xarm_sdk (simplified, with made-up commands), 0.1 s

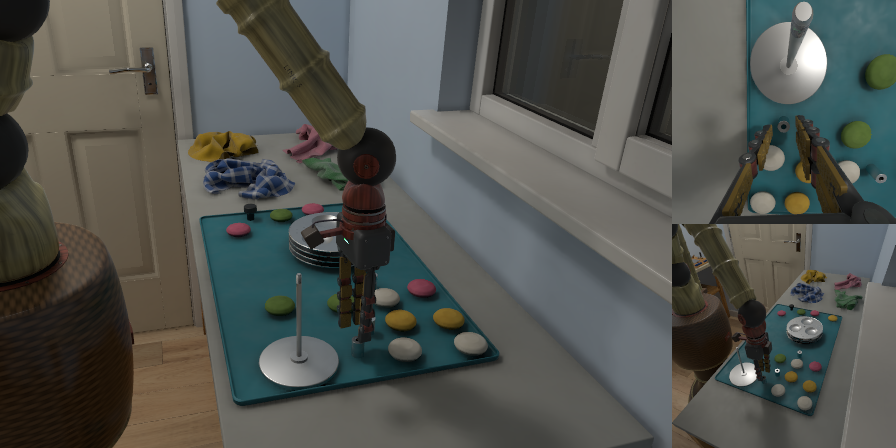R 511 -300 69, 0 0 -100, 10 99 0, 36. Base. Camera 94 -964 617, 44 79 -43, 88 -48 3
arm.set_servo_cartesian([510.7, -300.2, 69.3, -179.8, -0.1, 174.1])
arm.set_gripper_position(230)
base.move(0.0, 0.0, 0.0)

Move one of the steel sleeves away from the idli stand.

arm.set_servo_cartesian([511.1, -300.5, 50.6, -180.3, 0.1, 174.1])
base.move(0.1, 0.0, 0.0)
